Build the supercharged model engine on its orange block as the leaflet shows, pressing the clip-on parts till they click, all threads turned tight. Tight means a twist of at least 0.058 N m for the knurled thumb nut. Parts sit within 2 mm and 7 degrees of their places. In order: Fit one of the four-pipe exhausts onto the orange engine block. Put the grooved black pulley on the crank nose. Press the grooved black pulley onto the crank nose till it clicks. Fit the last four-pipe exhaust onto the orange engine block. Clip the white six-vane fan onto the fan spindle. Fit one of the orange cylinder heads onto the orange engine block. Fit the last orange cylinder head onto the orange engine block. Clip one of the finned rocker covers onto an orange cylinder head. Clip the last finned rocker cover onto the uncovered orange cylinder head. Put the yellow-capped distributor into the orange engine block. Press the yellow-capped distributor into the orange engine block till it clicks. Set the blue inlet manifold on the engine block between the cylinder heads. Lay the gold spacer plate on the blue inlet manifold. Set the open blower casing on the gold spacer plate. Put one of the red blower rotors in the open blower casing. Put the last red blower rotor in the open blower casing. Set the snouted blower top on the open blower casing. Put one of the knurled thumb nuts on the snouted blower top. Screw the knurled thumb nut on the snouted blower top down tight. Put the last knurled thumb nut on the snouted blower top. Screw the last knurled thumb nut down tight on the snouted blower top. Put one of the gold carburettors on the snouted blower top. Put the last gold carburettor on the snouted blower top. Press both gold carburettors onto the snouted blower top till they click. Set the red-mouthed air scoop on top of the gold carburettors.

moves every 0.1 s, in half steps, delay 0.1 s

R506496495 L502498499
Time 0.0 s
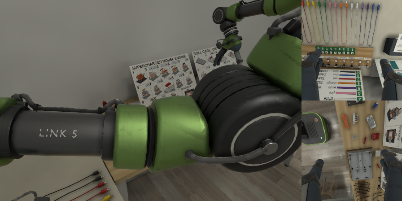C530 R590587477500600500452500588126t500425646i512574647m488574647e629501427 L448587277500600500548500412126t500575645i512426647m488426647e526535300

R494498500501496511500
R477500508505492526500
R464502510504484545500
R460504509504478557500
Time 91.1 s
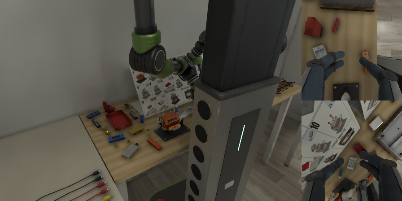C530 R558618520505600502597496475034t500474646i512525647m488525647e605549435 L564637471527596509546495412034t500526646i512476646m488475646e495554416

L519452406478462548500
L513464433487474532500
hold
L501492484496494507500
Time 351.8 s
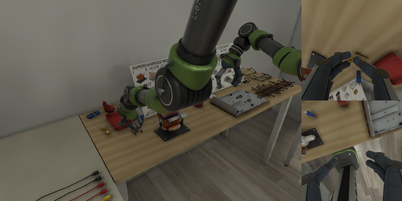C530 R587603464500600500595500530065t500458645i512540646m488540646e624556385 L477646441521595524411509544004t500511645i512490646m488491646e516550352

L548456556542436441500
L542452554540436441500
L537450552539438438500
L529446550537438438500m500501500
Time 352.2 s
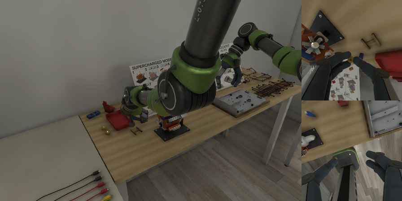C530 R587604464500600500595500530065t500458645i512540646m488540646e624556385 L485639450535577553406531516003t500511645i512490646m488492646e517551349

L521444548535438437500i500502499
L514444544534438435500t500497499
L508444538534440435500m500502499
L501446534532440434500i500503499
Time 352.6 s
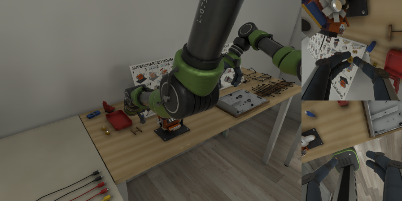C530 R587604464500600500595500530065t500458645i512540646m488540646e624556385 L489630459535553577420560495004t500511645i512490646m488491646e518552347

L493446531532440434500m500503499
L488448526530440432500
L482452520528442431500
L477456514527442431500
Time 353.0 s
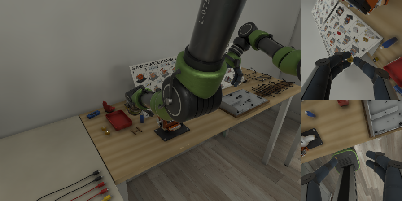C530 R587604464500600500595500530065t500458645i512540646m488540646e624556385 L487621464521528593449585486003t500511645i512490646m488491646e519552345

L472462511525442430500
L469466506523444428500
L466472501523444428500
L464478496523444428500
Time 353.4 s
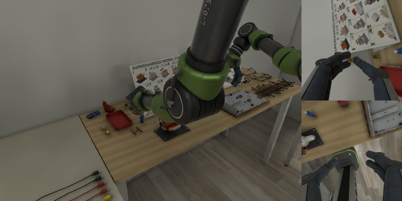C530 R587604464500600500595500530065t500458645i512540646m488540646e624556385 L483615466499512599489599488003t500511645i512490646m488491646e520553343

L464484489521444427500
L465490485520446425500
L466498482520448425500
L469504478518448424500
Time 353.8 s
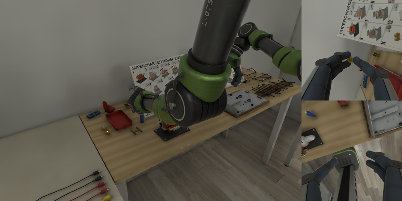C530 R587604464500600500595500530065t500458645i512540646m488540646e624556385 L476613465473506596529596502003t500511645i512490646m488491646e521553342

L469510476518448424500
L474516474517448422500
L477520472517450422500
L484524470515452421500
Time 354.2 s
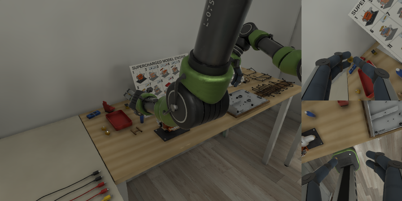C530 R587604464500600500595500530065t500458645i512540646m488540646e624556385 L471615461451514586562575523003t500511645i512490646m488491646e522554341

L488528469515452421500
L494530469515454419500
L500532471515454419500
L508534471513456418500
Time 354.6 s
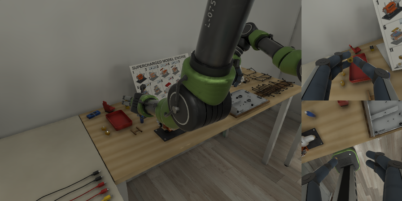C530 R587604464500600500595500530065t500458645i512540646m488540646e624556385 L469619457440532573578542546003t500511645i512490646m488491646e522554339

L514534473513456418500
L522532475514458417500
L528528477514458417500
L535524481515460415500
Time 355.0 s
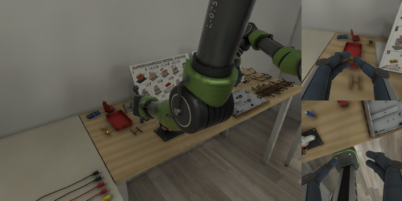C530 R587604464500600500595500530065t500458645i512540646m488540646e624556385 L471625453443553562575503566003t500511645i512490646m488491646e523554338

L541522483515462415500
L548516487515464415500
L549510489515468419500
L537504494512476439500
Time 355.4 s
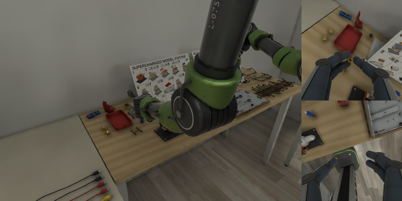C530 R587604464500600500595500530065t500458645i512540646m488540646e624556385 L477629450459572557553468578003t500511645i512490646m488491646e524555336

hold
L509500496i500504498
hold
hold
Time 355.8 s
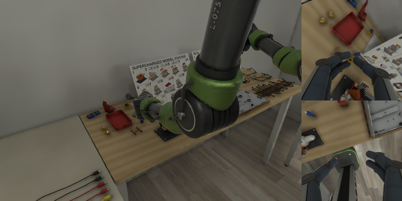C530 R587604464500600500595500530065t500458645i512540646m488540646e624556385 L481630450471577557538455581003t500511645i512490646m488491646e524555335

hold
B500499501
B499494509
B497483525
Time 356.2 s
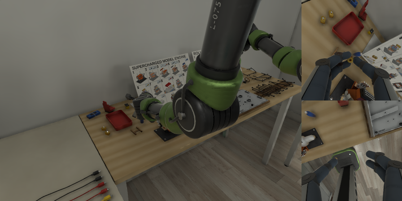C530 R587604464500600500595500530065t500458645i512540646m488540646e624556386 L481630449470577557538455581003t500511645i512490646m488491646e525555335

B496470542
B495460556
B494454565
B494452569
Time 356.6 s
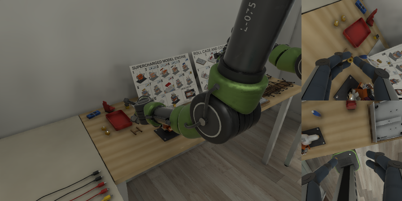C530 R582603468501600500591499542065t500458645i512540646m488540646e628556393 L479630440464577553527455585003t500511645i512490646m488491646e535555332

B494454566
B495460558
B496469545
B498481529
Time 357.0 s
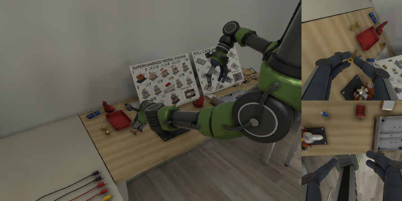C530 R575604474500600500581500559065t500458645i512540646m488540646e634556411 L479630426454577544511455589003t500511645i512490646m488491646e556555331

hold
hold
hold
hold
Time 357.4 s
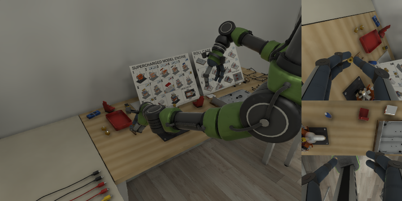C530 R573604474500600500580500560065t500458645i512540646m488540646e634556412 L478630424453577544508455589003t500511645i512490646m488491646e558555331

hold
hold
hold
hold
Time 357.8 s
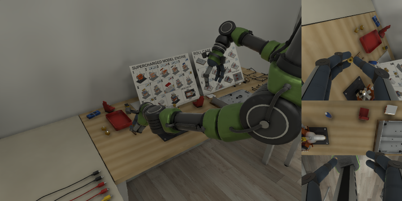C530 R573604474500600500580500560065t500458645i512540646m488540646e634556412 L478630424453577544509455589003t500511645i512490646m488491646e558555331

hold
hold
L515482519502508494500
L533464543501516488500
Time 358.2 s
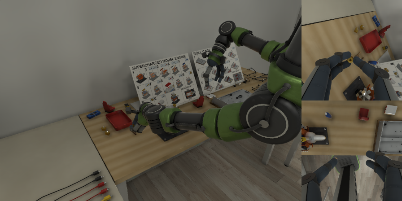C530 R573604474500600500580500560065t500458645i512540646m488540646e634556412 L478630424453577544509455589003t500511645i512490646m488491646e558555331

L558436567502524480500
L574418576498528472500
L584412568489526466500
L586418554478520462500
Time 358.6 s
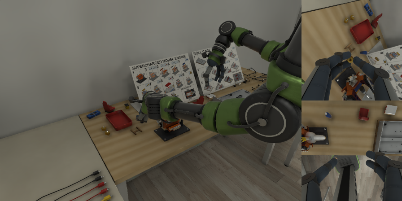C530 R573604474500600500580500560065t500458645i512540646m488540646e634556412 L487621434467581549515453587003t500511645i512490646m488491646e558555332

L583434537466506461500
L575450522457492460500i500502500
L566468515451474461500
L558484517448460464500
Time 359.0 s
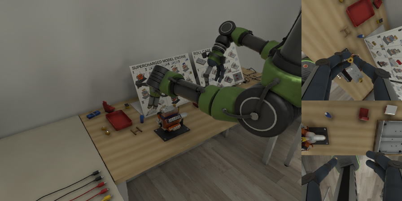C530 R573604474500600500580500560065t500458645i512540646m488540646e634556412 L500612440486593535510466594003t500511645i512490646m488491646e557554335

L555502526449448468500
L551518534453442474500i500504498
L539534530465452484500
L525542520479468492500
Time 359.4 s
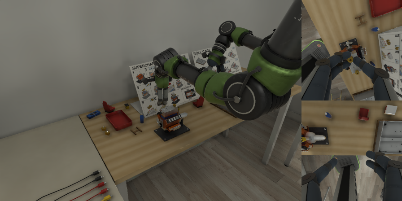C530 R573604474500600500580500560065t500458645i512540646m488540646e634556412 L508613444498600507482493598003t500511645i512490646m488491646e554552345

L512536508490484497500
hold
hold
hold
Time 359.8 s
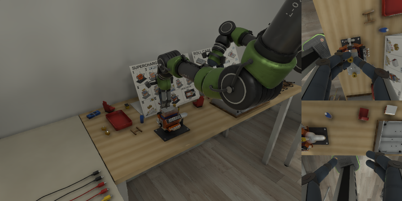C530 R573604474500600500580500560065t500458645i512540646m488540646e634556412 L511618446500600500472500596003t500511645i512490646m488491646e553550351

L501500498
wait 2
L502500501
L502502501
L502504501
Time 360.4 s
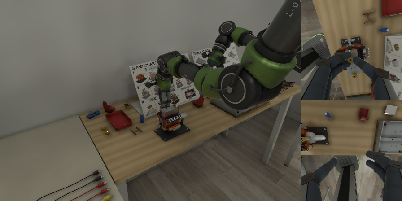C530 R573604474500600500580500560065t500458645i512540646m488540646e634556412 L511618446500600500472500596003t500511645i512490646m488491646e553550351

L501504498
L501506498
L501508498
L501508498
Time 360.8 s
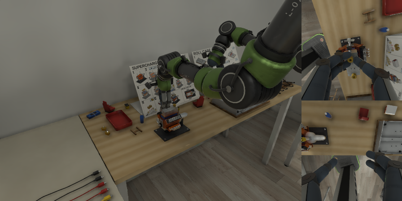C530 R573604474500600500580500560065t500458645i512540646m488540646e634556412 L511619446500600500472500596003t500511645i512490646m488491646e553550352

L501508498
L501508498
hold
L501504498
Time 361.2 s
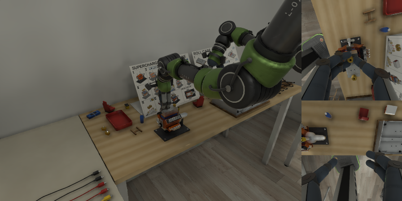C530 R573604474500600500580500560065t500458645i512540646m488540646e634556412 L511621446500600500472500596003t500511645i512490646m488491646e553550352

hold
hold
hold
L501498498500538500500t500496499i500502500m500504499
